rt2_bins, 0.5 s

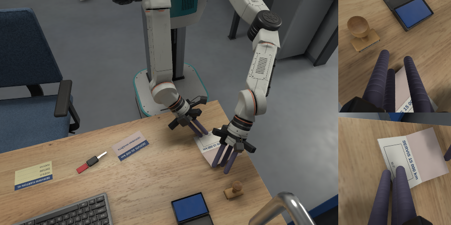R 700 -84 20, 46 53 -72, 59 43 69, 14. L 864 -86 50, 42 -49 -76, -40 -86 32, 34. Camera 1147 -361 832, -57 18 -80, 30 96 0

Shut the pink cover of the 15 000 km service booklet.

0 128 128 128 128 128 128 223 112 132 149 129 127 126 179
